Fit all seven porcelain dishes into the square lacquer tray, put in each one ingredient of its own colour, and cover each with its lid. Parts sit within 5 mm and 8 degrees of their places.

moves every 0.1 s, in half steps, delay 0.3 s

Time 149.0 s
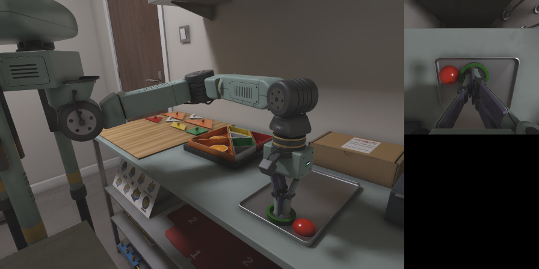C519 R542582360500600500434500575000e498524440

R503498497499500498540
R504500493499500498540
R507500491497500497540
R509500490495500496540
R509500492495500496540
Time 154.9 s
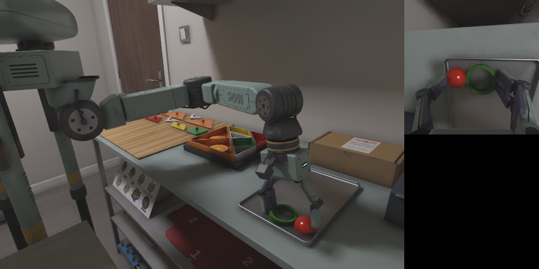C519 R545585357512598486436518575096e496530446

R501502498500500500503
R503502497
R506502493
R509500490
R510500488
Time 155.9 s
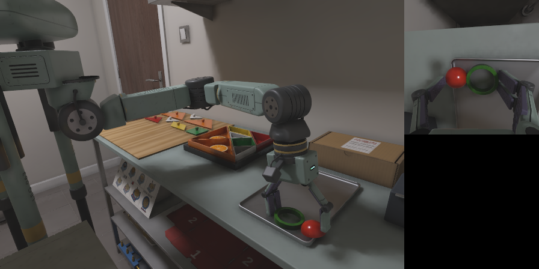C519 R547585354512598487436518575105e498530442

hold
R502494501
R500484500500500500460
R500462500500500500460
R499444502502500501460
R496432505509498507460
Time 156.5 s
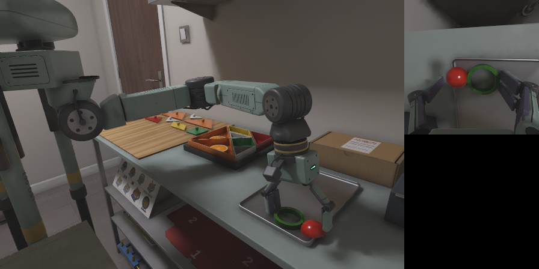C519 R547584354512598486436518575108e498529442

R491438508515498513460
R491462508517498515460
R493492509517498515460
R496520507512498510460
R497532503505498504460
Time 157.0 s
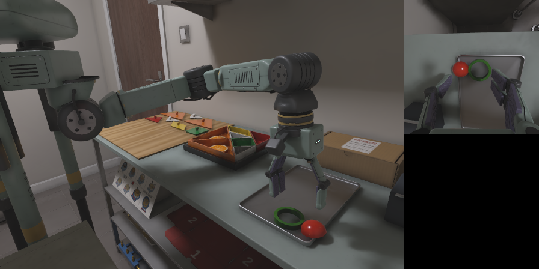C519 R546571355507599492434511575081e498521438

R499528502502500501460
R500516500500500500460
R500508500500500500464
R500502500
hold
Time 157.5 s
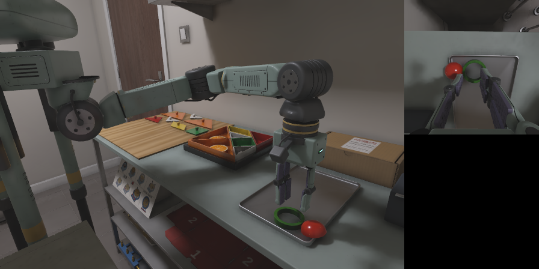C519 R545575357500600501433500574031e500521434

hold
hold
R500502500
hold
hold
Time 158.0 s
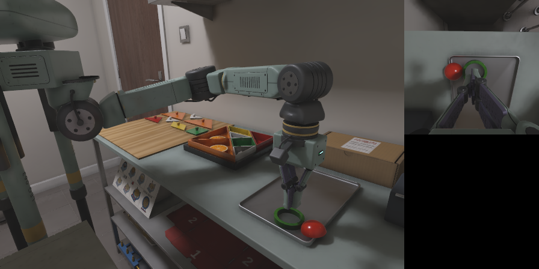C519 R545575356500600501433500574000e500521434

hold
R499504502
R499510502
R499522502
R499530502
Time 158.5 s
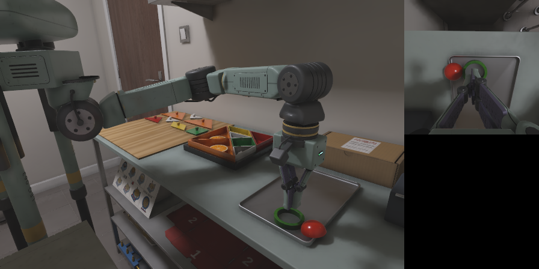C519 R545576356500600500433500574000e500521434

R499536502
R500534500
R500524500
R500516500500500500515
hold
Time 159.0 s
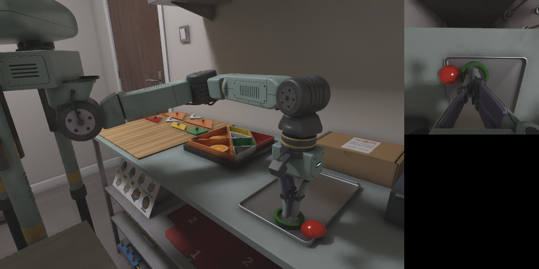C519 R545582357500600501433500574000e500524435

R500502500
hold
hold
hold
hold
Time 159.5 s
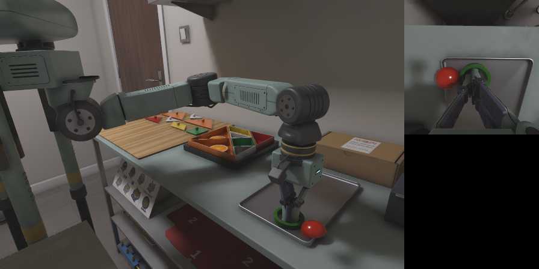C519 R545585357500600501433500574000e500526435

hold
hold
hold
R500494500
R500484500
R499460504
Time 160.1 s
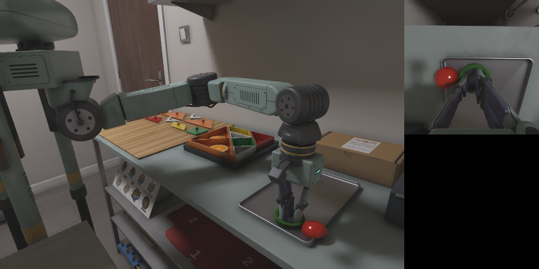C519 R545585357500600500433500574014e500526435

R499442510
R498432530
R495438555500502500500
R491458585
R488478609499502502500
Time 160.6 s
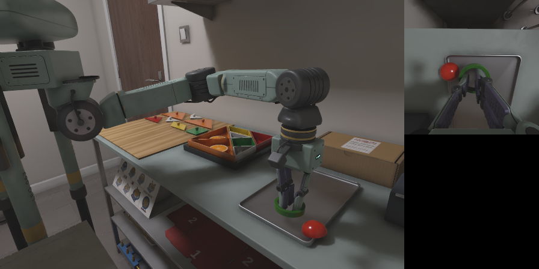C519 R545576358500600500433500574014e500522435

R486492623499502502500
R486498629
R485500625500504500500e441514585
R485500627
R485502627
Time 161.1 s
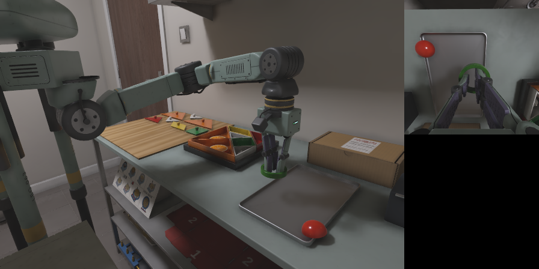C519 R542568384500600500434500575014e490518454

R487500625502502501500
R487500627
R486500629502504501500
R485500625
R486500623
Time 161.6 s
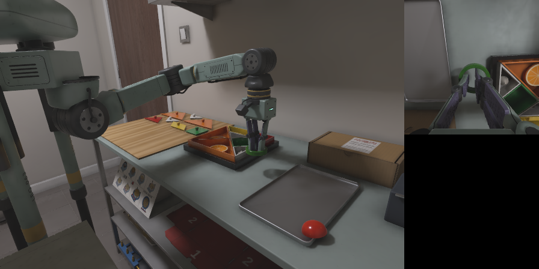C519 R538568418501600500436501577014e473521475

R489502605499502502500
R492508579e462494518
R496514551502502501500e472486511
R497516524e486488504
R500512508e493494502
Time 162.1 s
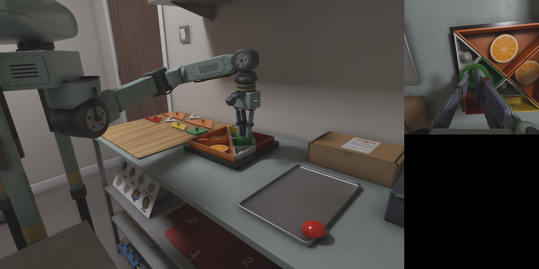C519 R535568448500600499438501579014e456524486

R499508502
R500504500
hold
hold
hold
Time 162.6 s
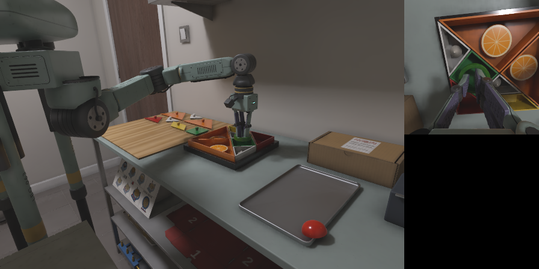C519 R535572453500600500439500579014e452522488

hold
R500504500
R502508501500498500500
R502518501
R502524501
R500528500
R500530500
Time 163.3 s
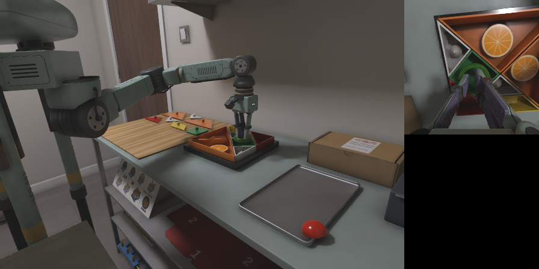C519 R535573453500600500438500578014e452522488

R500530500
R500528500
R500522500
R500512500
R500506500
